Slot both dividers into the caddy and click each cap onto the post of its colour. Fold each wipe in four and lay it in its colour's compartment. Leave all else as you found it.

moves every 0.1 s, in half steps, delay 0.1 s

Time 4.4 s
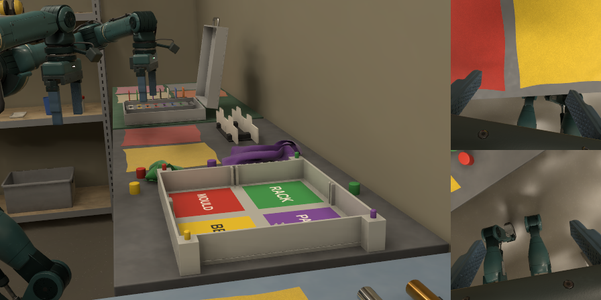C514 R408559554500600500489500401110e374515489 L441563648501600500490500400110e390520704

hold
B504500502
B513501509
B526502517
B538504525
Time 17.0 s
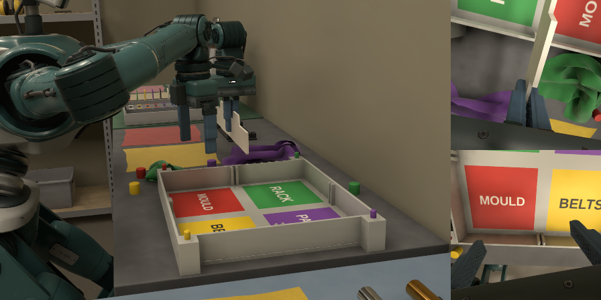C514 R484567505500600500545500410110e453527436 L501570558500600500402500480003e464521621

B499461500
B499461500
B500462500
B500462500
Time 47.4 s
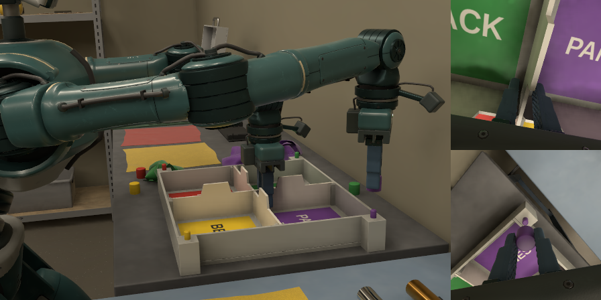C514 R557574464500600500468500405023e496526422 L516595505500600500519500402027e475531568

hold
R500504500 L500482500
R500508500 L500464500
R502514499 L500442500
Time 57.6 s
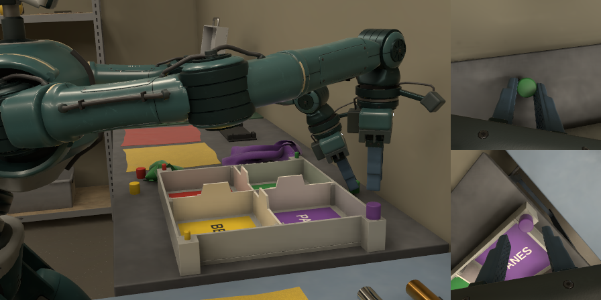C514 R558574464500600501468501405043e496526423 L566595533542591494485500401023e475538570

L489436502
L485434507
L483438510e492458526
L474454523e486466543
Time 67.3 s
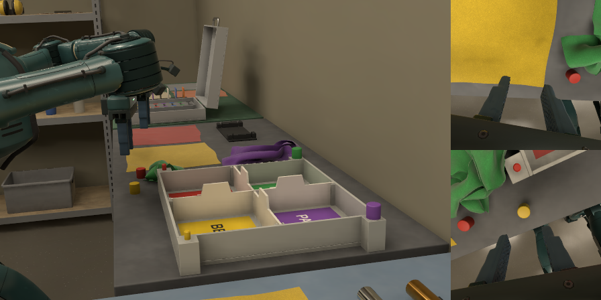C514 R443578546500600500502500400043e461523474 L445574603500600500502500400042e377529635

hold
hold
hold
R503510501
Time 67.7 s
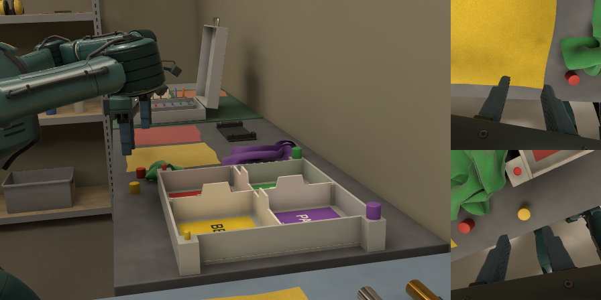C514 R443578546500600500502500400043e462523474 L445574603500600500502500400042e378529635

R504522502
R504536502
R504546502
R504550502
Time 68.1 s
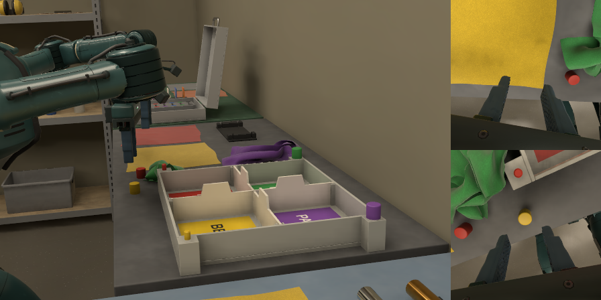C514 R444585547500600500502500400043e462526475 L445574603500600500502500400042e378529635

R502550503
R501550502
R500550500
R500540500
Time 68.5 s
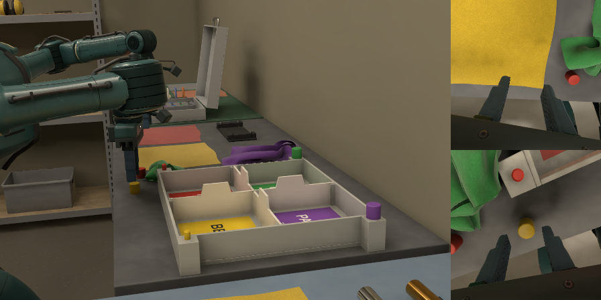C514 R444596547500600500502500400043e462532475 L445574603500600500502500400042e378529635

R500528500
R500514500
hold
hold
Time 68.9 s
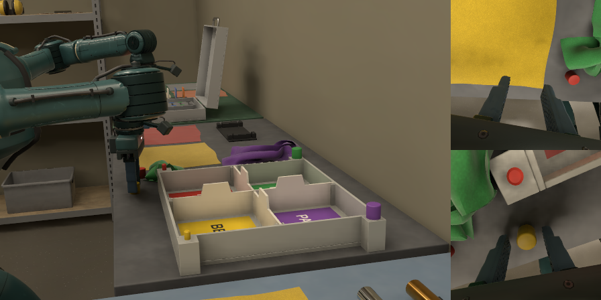C514 R444600547500600500502500400043e462534476 L445574603500600500502500400042e378529635

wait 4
R501498502
hold
R500500500
hold
R500500500500500500460
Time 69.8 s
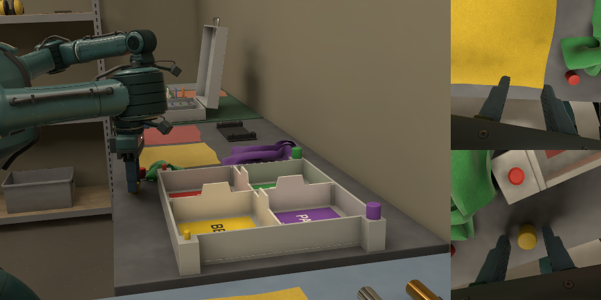C514 R444600547500600500502500400043e462534476 L445574603500600500502500400042e378529635

R500500500500500500460
R500500500500500500463
hold
hold
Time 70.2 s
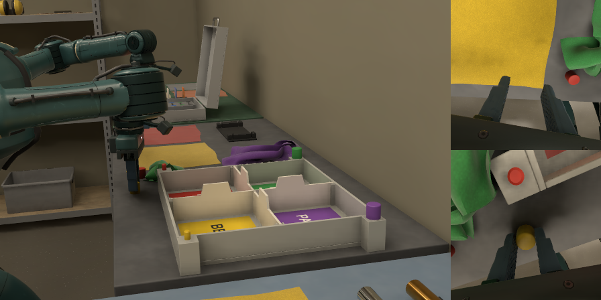C514 R444600547500600500502500400023e462534476 L445574603500600500502500400042e378529635

hold
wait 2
R500480500
R501456497
R500430496
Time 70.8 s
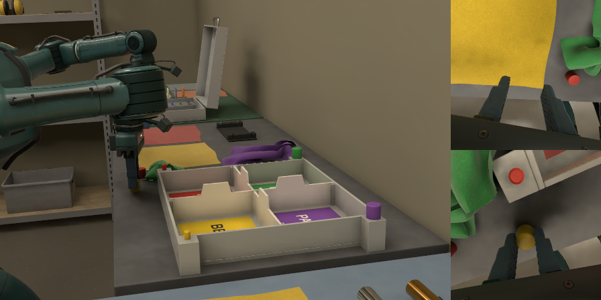C514 R444595547500600500502500400023e463532475 L445574603500600500502500400042e378529635

R500416493
R507418481
R514438466
R521462443
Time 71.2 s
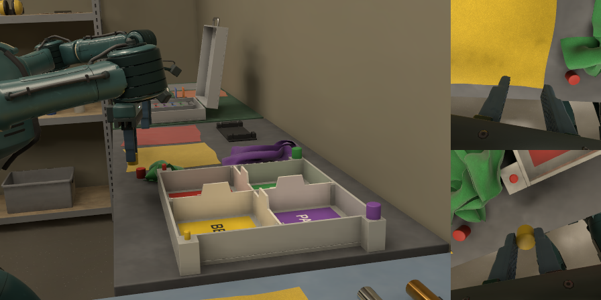C514 R446579543500600500502500400023e463523470 L445574603500600500502500400042e378529635

R529482424
R534494414
R535498411
R534500409
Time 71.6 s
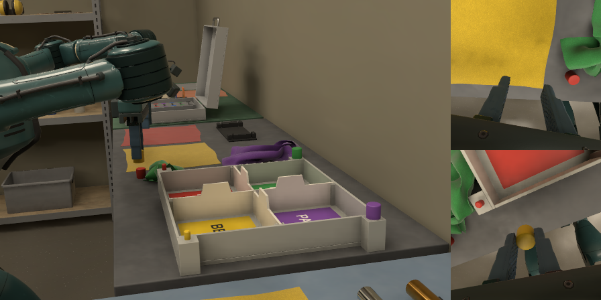C514 R452576525500600500502500400023e467523452 L445574603500600500502500400042e378529635

R536502408
R536502408
R536500408e485498406
R536500408
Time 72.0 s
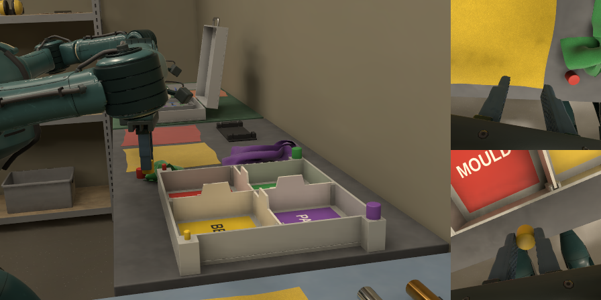C514 R460577505500600500502500400023e466524430 L445574603500600500502500400042e378529635

R535500407 L499500498
R533500408 L499506487
R536500408 L499512475
R536500408 L497518460
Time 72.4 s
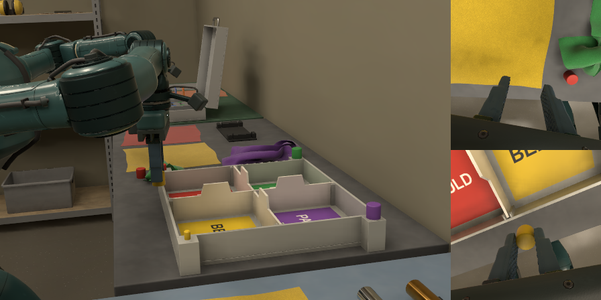C514 R467577485500600500502500400023e459526411 L445575600500600500502500400042e379529635

R535500407 L494524448
R534500409 L495526442
R536500408 L495526442
R536500408e450502444 L495526442
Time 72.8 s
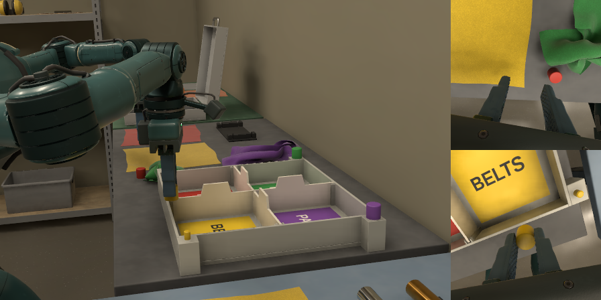C514 R475577465499600500502500400023e449529395 L444581588500600500502500400042e384529634

R533500412 L495524445
R527498428 L495520454
R520500448 L496514467500500500500
R511500472 L500506484
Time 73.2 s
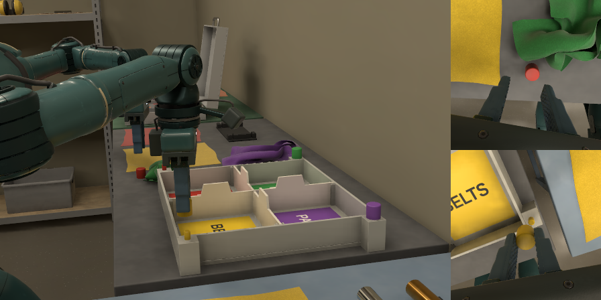C514 R481577449499600500502500400023e440530387 L443585578500600500502500400042e391530632

L500502496
hold
hold
R498508504
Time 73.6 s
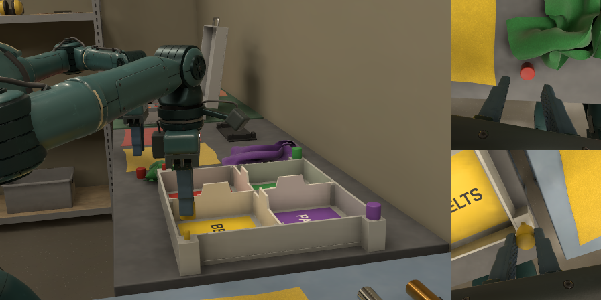C514 R481577448500600500502500400023e440530387 L443585577500600500502500400042e391530632

R497518507
R497522507
R497520507
R498520504
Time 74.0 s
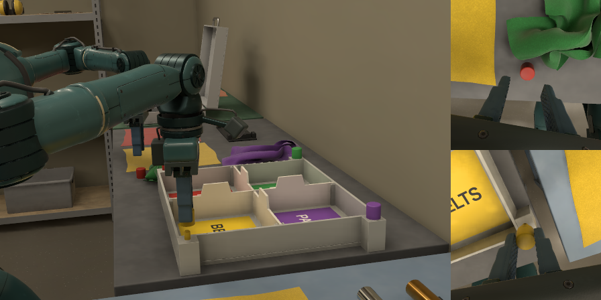C514 R481581449500600500502500400023e440532387 L443585577500600500502500400042e391530632

R498520501
R500518500
R500518500
R500524500
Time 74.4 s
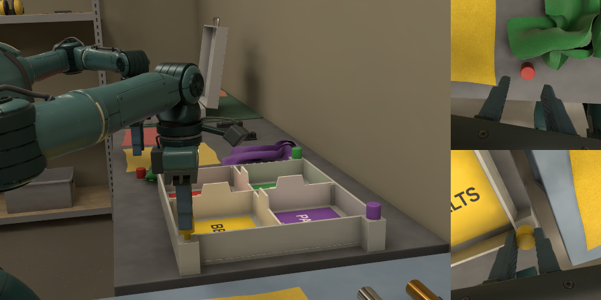C514 R480584449500600499502499400023e440533387 L443585578500600500502500400042e391530632

R501526502
R501510502502500499500
hold
hold
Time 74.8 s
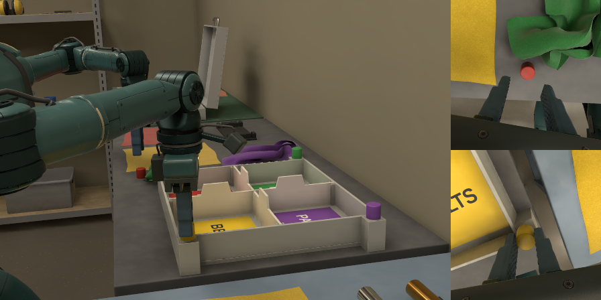C514 R480586449500600500502500400023e440533386 L443585578500600500502500400042e391530632

R501514502
R501516502
R501518502
R501522502
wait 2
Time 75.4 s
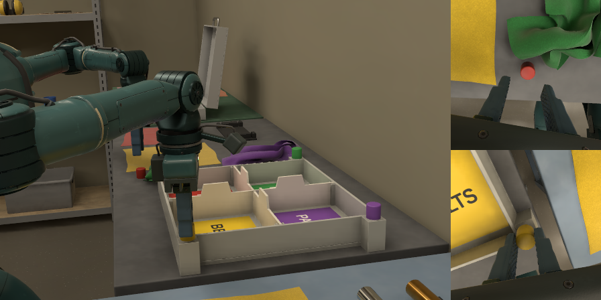C514 R480586449500600500502500400023e440534386 L443585577500600500502500400042e391530632

R501514502
R501506502
R501500502
R501494502
